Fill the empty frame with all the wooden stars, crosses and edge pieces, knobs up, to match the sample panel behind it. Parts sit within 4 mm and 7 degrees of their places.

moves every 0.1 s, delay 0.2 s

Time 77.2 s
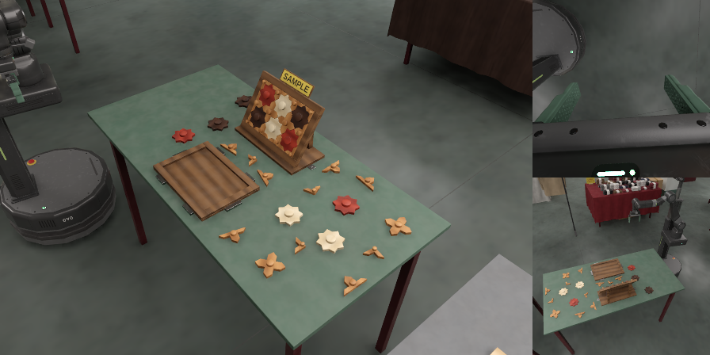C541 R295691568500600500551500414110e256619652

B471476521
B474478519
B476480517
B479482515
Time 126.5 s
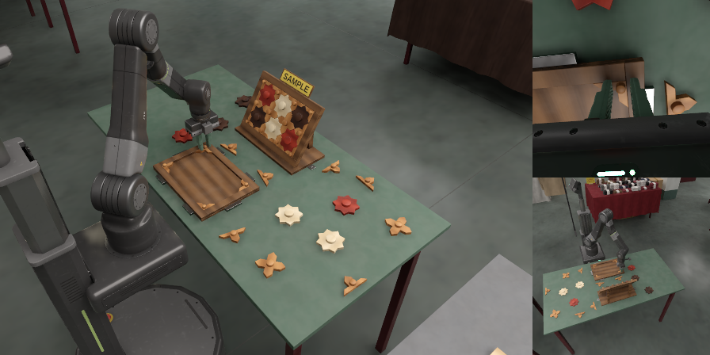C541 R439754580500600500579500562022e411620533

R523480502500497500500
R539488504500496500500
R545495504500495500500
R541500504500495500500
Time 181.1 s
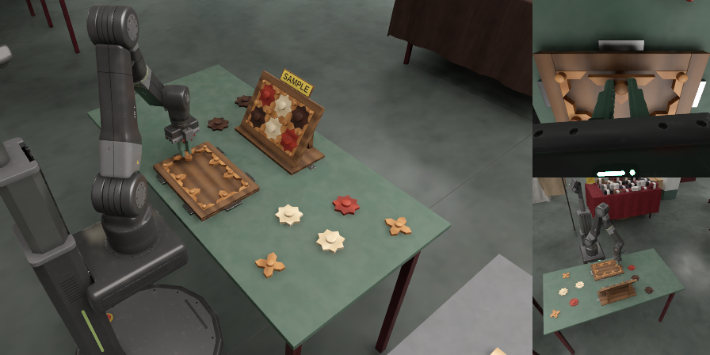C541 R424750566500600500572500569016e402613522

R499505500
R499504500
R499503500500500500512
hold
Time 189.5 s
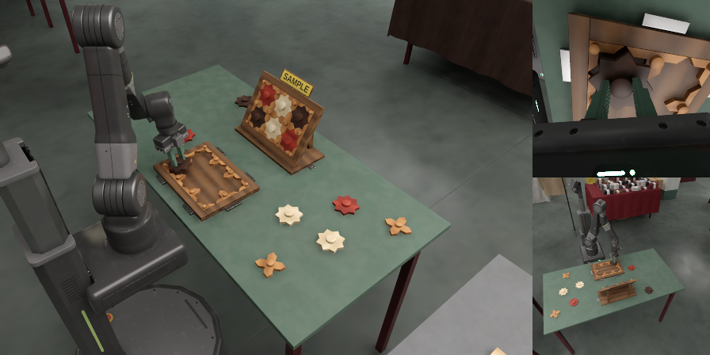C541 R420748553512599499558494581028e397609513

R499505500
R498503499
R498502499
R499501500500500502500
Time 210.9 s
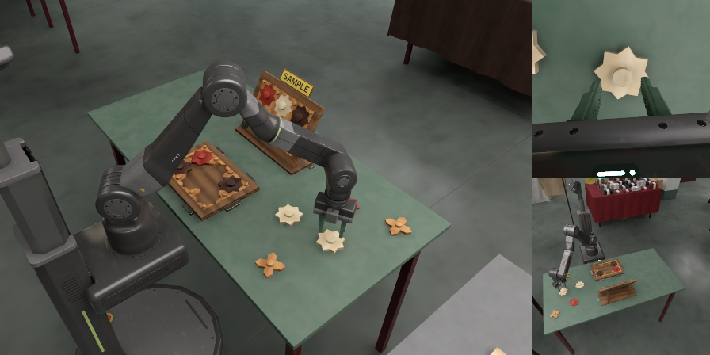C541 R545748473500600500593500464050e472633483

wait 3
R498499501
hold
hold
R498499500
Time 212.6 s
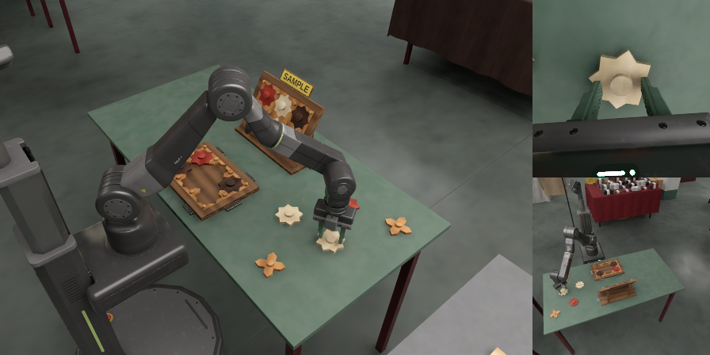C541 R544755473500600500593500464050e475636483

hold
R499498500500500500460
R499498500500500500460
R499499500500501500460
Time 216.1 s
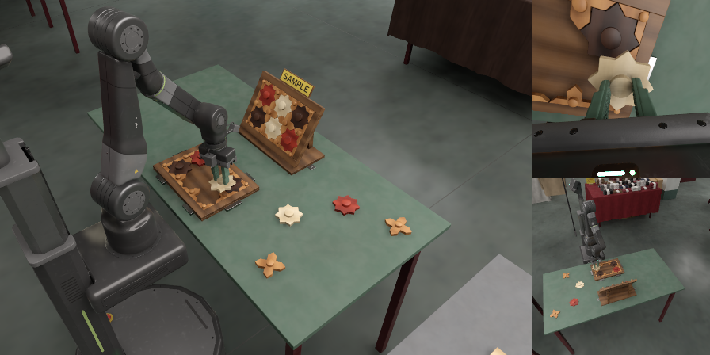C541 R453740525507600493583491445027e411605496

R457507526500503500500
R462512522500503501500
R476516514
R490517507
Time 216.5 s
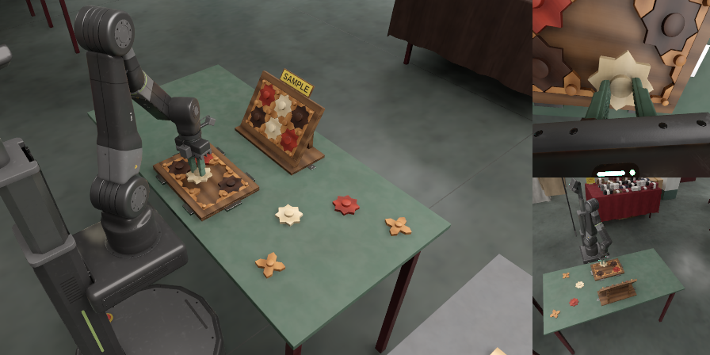C541 R436743533507599492581489442027e404605501

R498511502
R500504500500500500500
hold
hold
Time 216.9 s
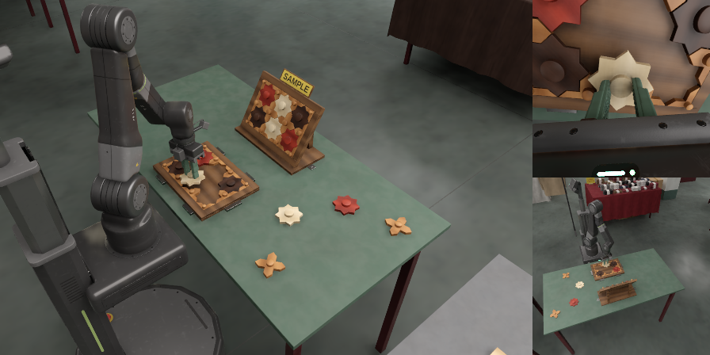C541 R434748535506599492581490442027e405607507

hold
hold
R501500500
R502500500
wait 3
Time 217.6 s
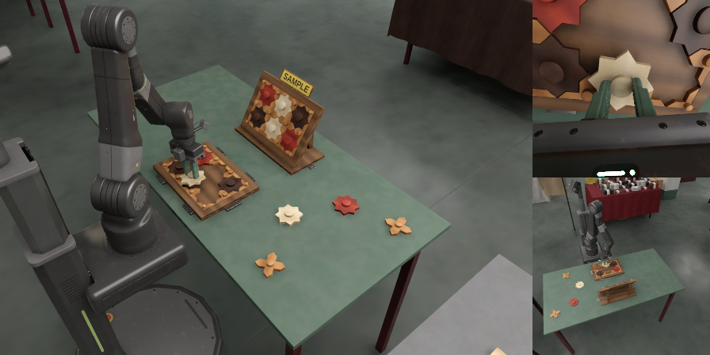C541 R434748535506599492581490442027e405607508

R500502499
R500505499500501500500
R500506500
R500505500
R500503500
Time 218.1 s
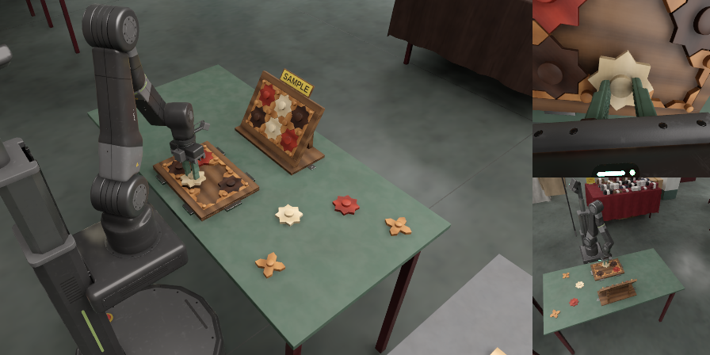C541 R434750535506599492580490441027e406608510

R499501501501500500500
R499501501504500502500
R500503499506500504500
R501504498506500505500
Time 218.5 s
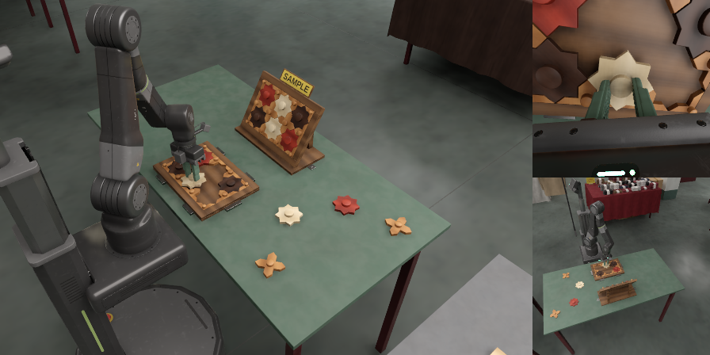C541 R434751536506600493580491441027e406608511

R500504497504500503500
R500504498
R500503499500500501512
hold
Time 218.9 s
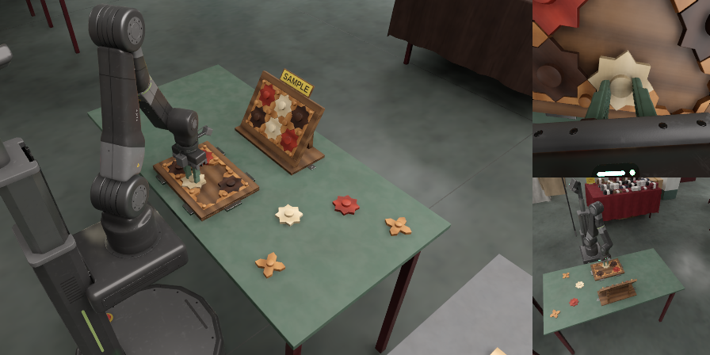C541 R434753535501600500580500441027e409609511

hold
hold
hold
hold
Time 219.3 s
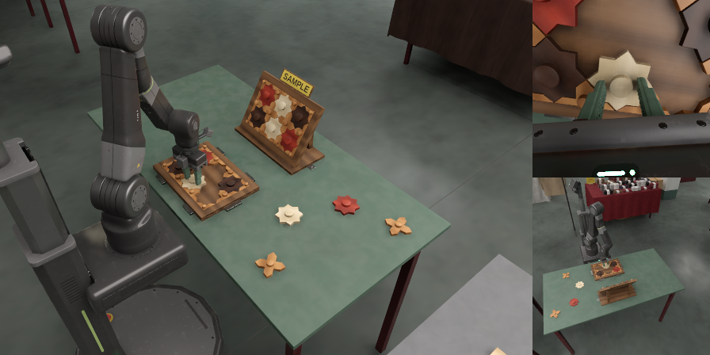C541 R434753535500600500580500441039e409609511

R501489499
R505478497500500500511
R518476490
R532481484500501500500
R542488481500502500500
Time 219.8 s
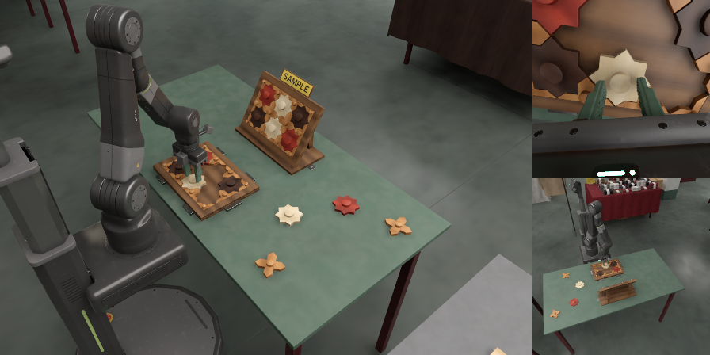C541 R436747534500600500580500441039e408606502

R545494479
R546497478500501499500
R547499478499501499500
R547500478499502499500
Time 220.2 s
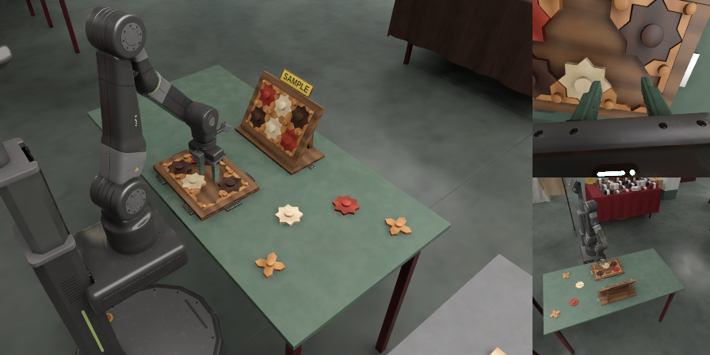C541 R454743526499600501579501439050e415606498

R547501479
R546501478
R546500478499501500500
R546500478499502500500
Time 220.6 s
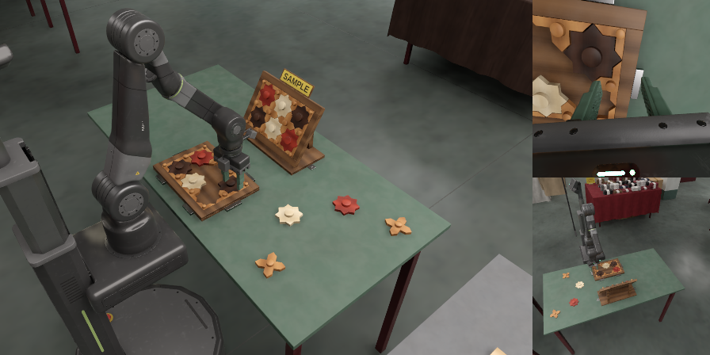C541 R477743516500600500578501437050e427609498

R546501478
R546502478500501499500
R546502479500501499500
R542505480500502499500
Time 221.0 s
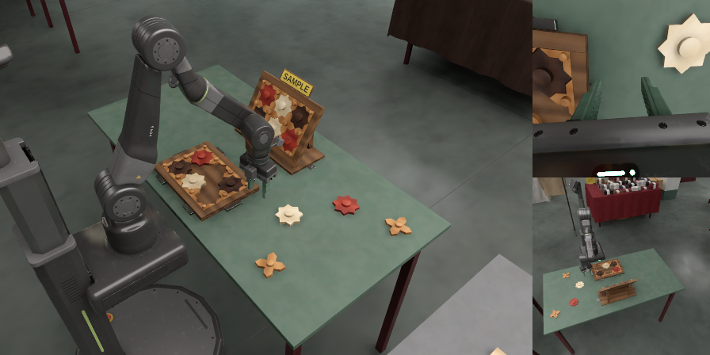C541 R495743508499600500577501436050e440613496

R536508483
R523511489
R511512494
R503508498
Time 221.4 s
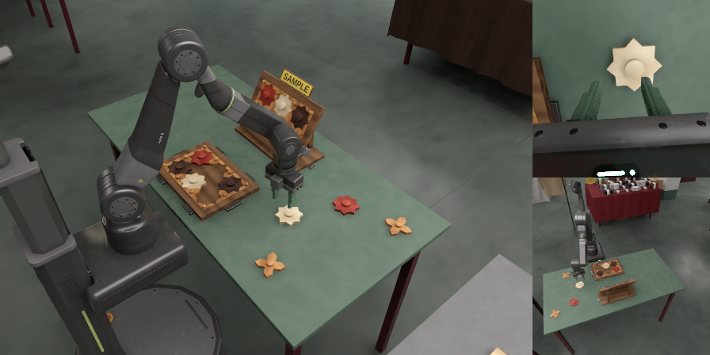C541 R512746500500600501576501434050e451619495

hold
R499499500
hold
hold
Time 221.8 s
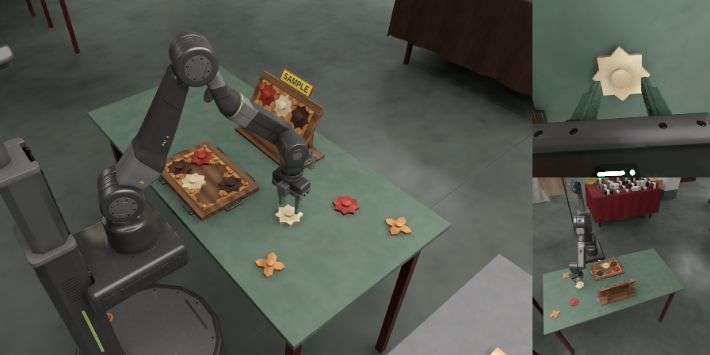C541 R514748500500600500576500435050e453620495

hold
R498499500
R497499500
hold
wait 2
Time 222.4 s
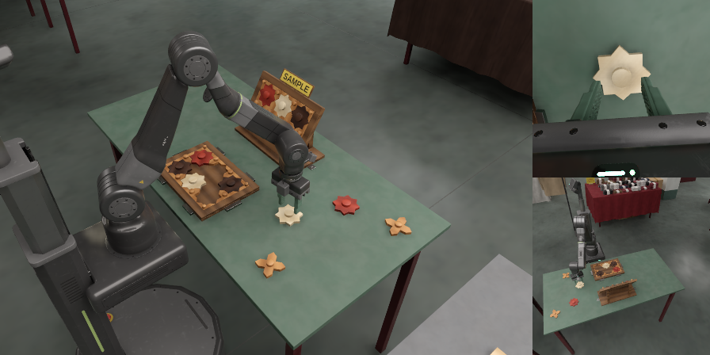C541 R514748500500600500576500434050e453620495

R499506500
R500512500
R500514500
R499511500
R498507499
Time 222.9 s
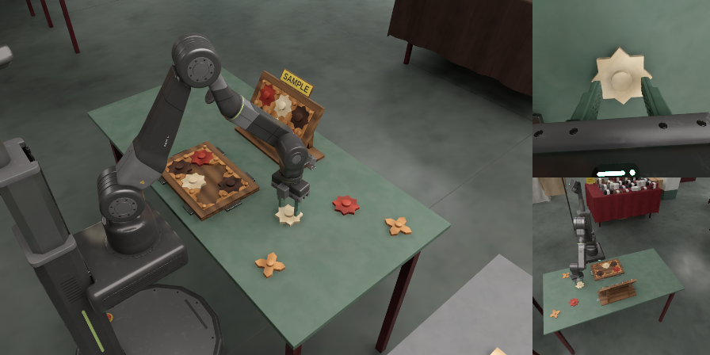C541 R514753500500600500576500434050e456622496

R498504500
R499502500
hold
hold
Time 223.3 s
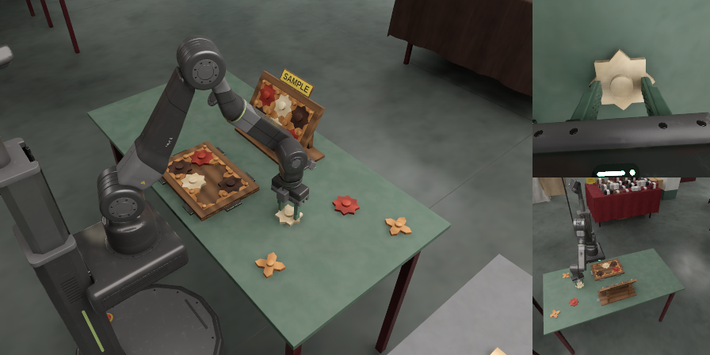C541 R514755500500600500576500434050e458623497

R499499500500500500460
R499499500500500500460
R499499500500500500460
hold
R499499500500500500460
R499499500500500500471
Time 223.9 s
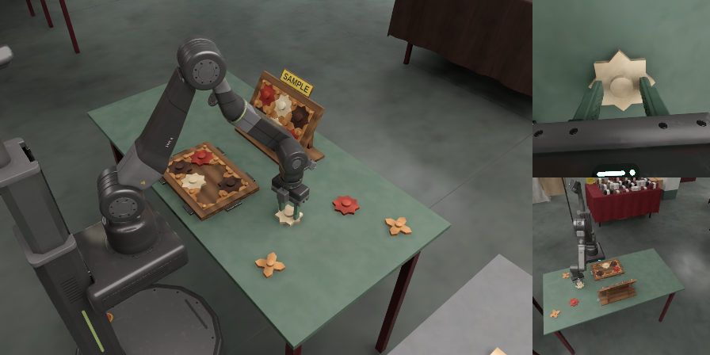C541 R514755500500600500576500434029e458623497

hold
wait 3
R498486500
R496473502
R486467510500501500500
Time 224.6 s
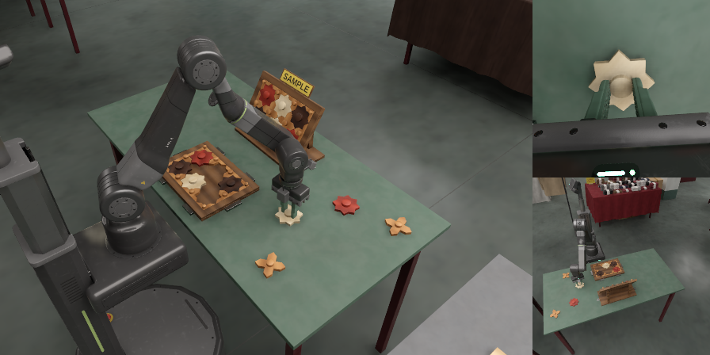C541 R514753500500600500576500434028e456622496

R474470520500502501500
R464478529501503501500
R459488533502503502500
R457495535502503502500
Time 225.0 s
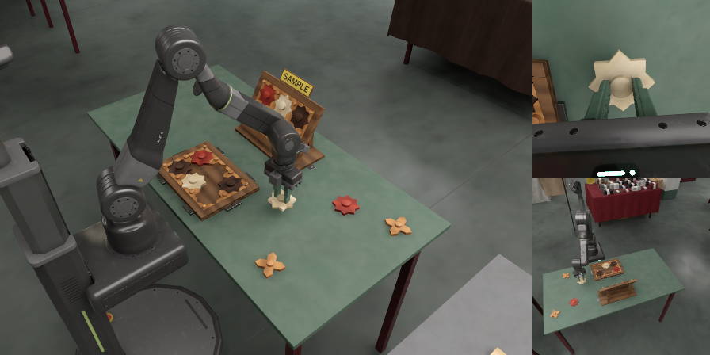C541 R502741509499600501573501432028e443614496

R456499535502503502500
R456500535502503502500
R456500535502503502500
R456499535502503502500
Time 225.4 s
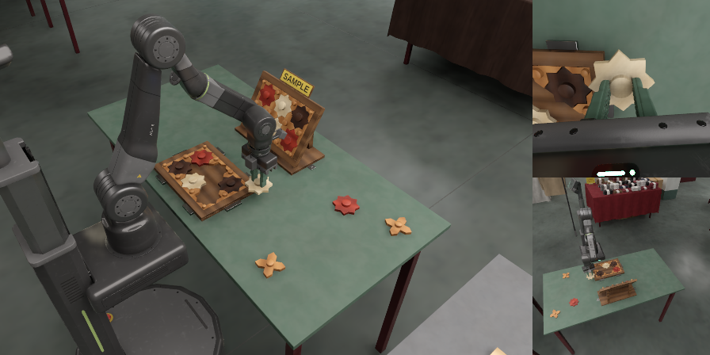C541 R485740522497600503570504429028e431611500

R457499535502504502500
R457501535502504502500
R457503535502503501500
R460507533503503501500
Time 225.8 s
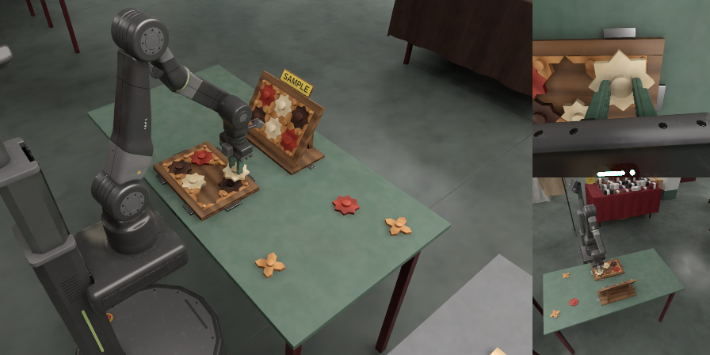C541 R464740539495600505566507425028e421609503

R465512528
R479517517501501502500
R491517507501501501500
R498511502
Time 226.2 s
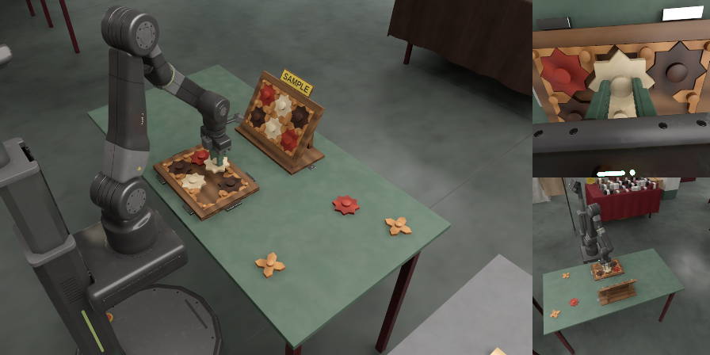C541 R451746549494600507564510423028e417610510

hold
hold
hold
hold
hold
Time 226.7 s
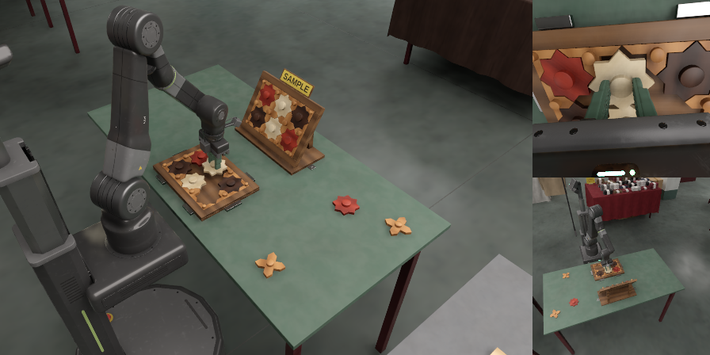C541 R451748549494599508563510423028e418611512

R501500499
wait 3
R500502499
R500504499
R500506499
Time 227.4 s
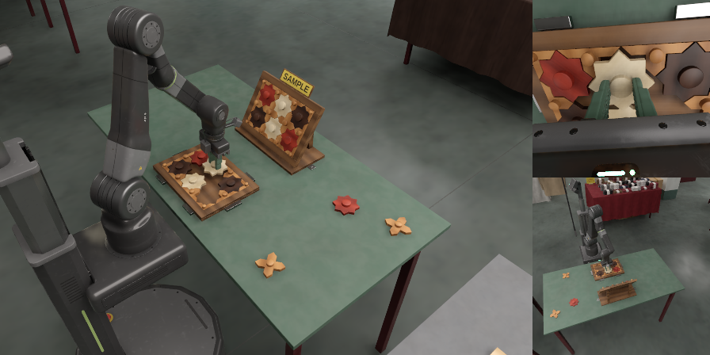C541 R452749549494599508563510423028e419611513

R500505499
R500503499
R500501498
R500502498497500498500
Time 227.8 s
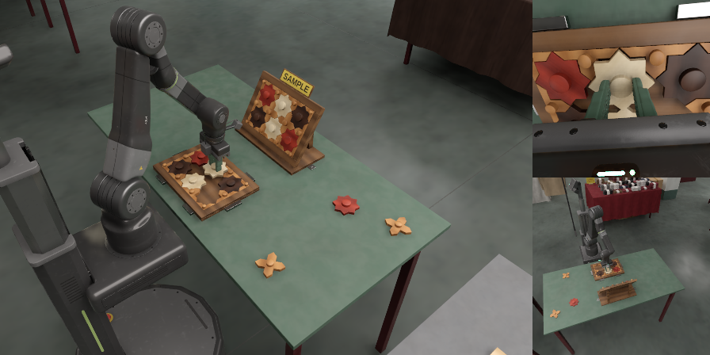C541 R452751549494599508563510423028e420612515

R500503500494500495500
R500503501494500495500
R500503501496500497500
R500504500
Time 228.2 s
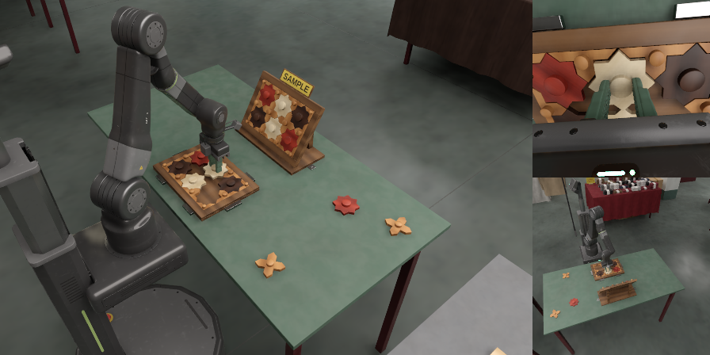C541 R452752549498600502564503423028e419613517

R500504500500499500512
hold
R500500499500500500500
hold
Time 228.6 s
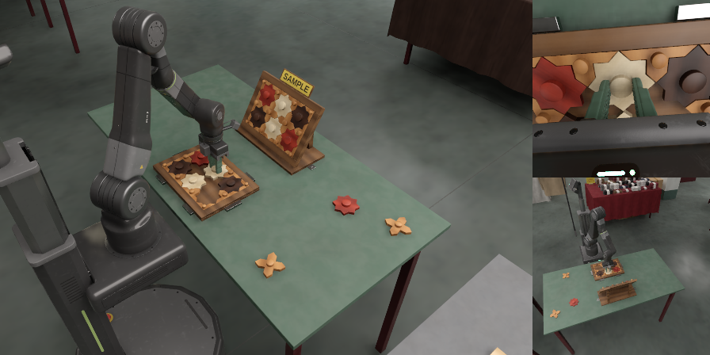C541 R452753549500600500564500423028e419614519

hold
hold
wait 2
R502488499
R506477497500500500510
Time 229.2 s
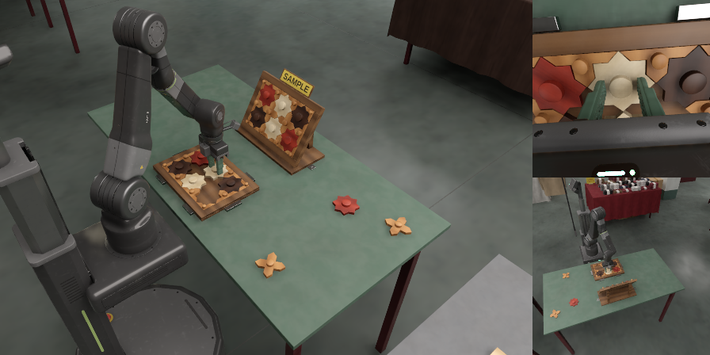C541 R452754549500600500564500423040e419614519

R520475492
R535480486
R545488483
R548494481
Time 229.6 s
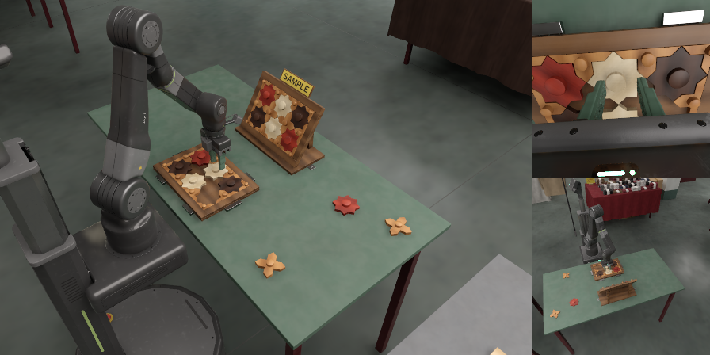C541 R461744546499600500564500423040e420611511

R549498481
R549499481500501499500
R549500481
R550500481
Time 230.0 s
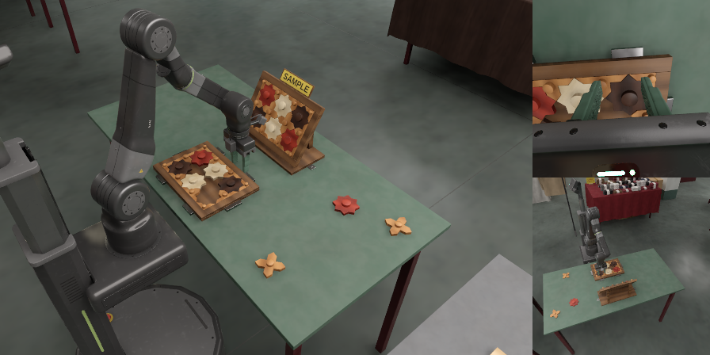C541 R482743539499600500564501423050e431613509

R550500481
R549500482
R548500482
R548500481
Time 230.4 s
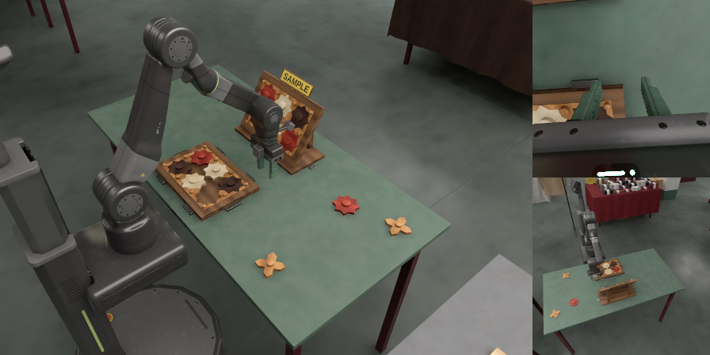C541 R504743531499600500563501423050e444618508

R548500481
R548499482
R549499482
R549500481
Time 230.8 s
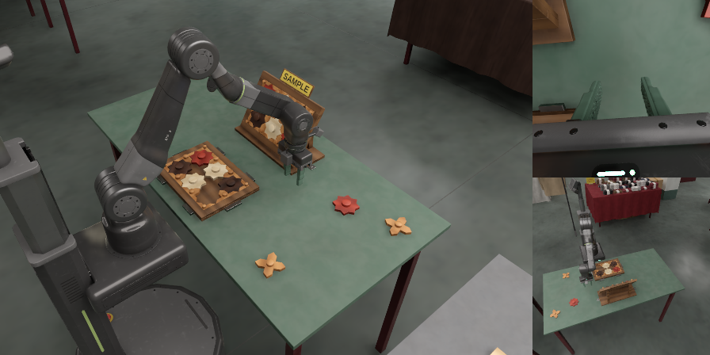C541 R523743524499600500563501423050e457625506

R548501481
R547501482
R544504484500501499500
R539507485
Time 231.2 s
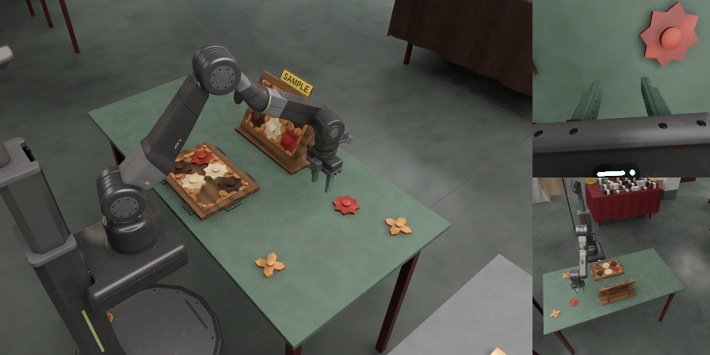C541 R545743516499600500563500423050e470636503

R526511490
R513512495
R504507499
R500501500
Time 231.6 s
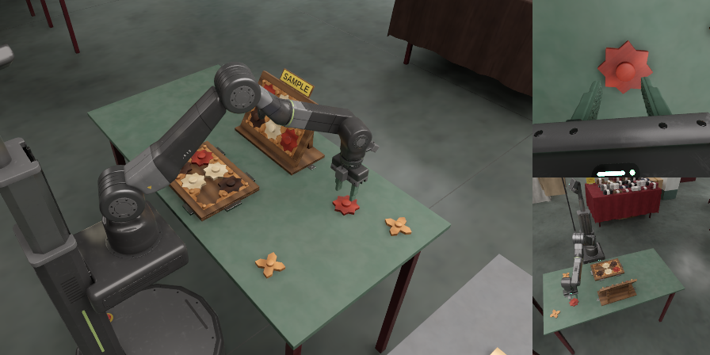C541 R560747511499600500563501422050e479645502

hold
hold
hold
hold
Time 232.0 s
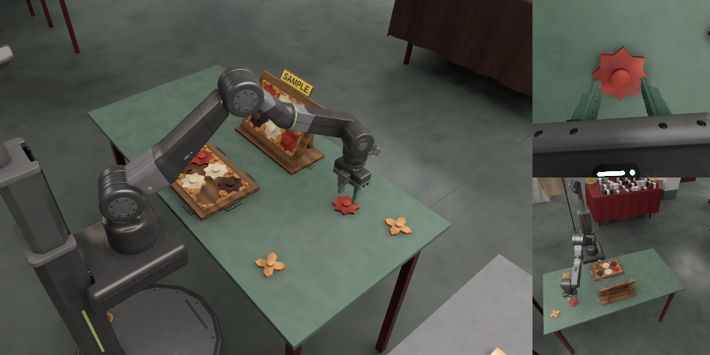C541 R561748511500600500563500422050e479646502

R498499501
hold
hold
R498498500
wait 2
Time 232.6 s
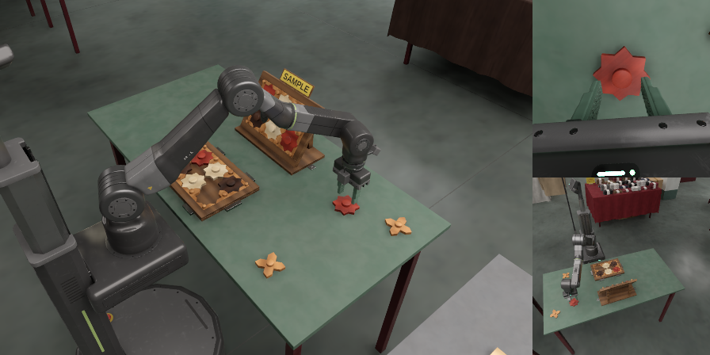C541 R560748511500600500563500422050e479645502

R499506500
R499513499
R499514499
R499510499
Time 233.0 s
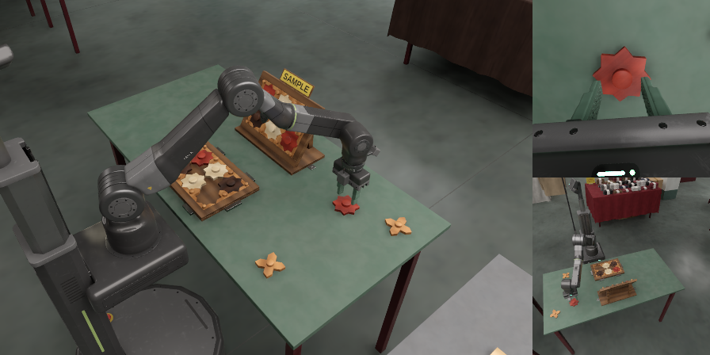C541 R560751511500600500563500422050e480647502

R499507500
R499504500
hold
R498500500
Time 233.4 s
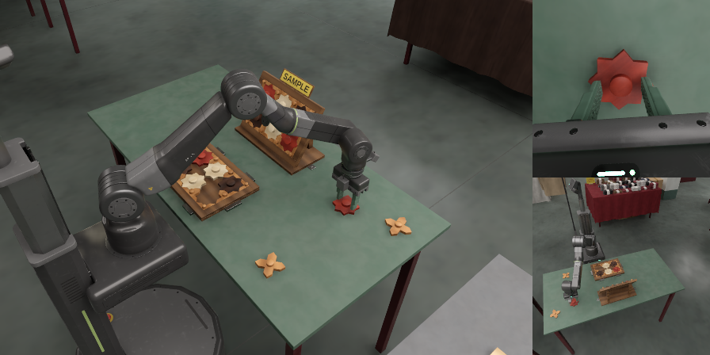C541 R560755511500600500563500422050e481648502

R498500500500500500460
R499499500500500500460
R499499500500500500460
hold
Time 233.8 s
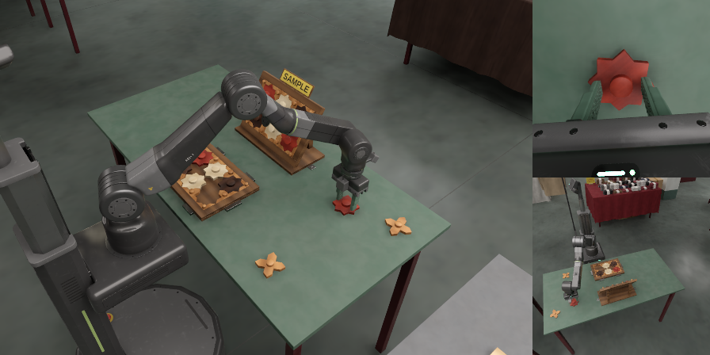C541 R560755511500600500563500422049e481648502

R499499501500500500460
hold
hold
hold
